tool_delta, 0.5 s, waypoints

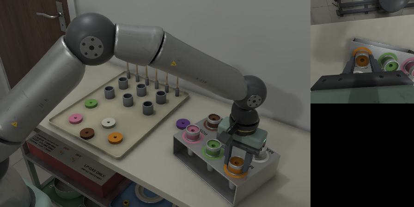R 203 630 621, 0 100 0, -81 0 58, 41. Base. Camera 735, -1 57 82, 100 2 0

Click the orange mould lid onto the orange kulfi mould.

R500505450500500500525 B500500500
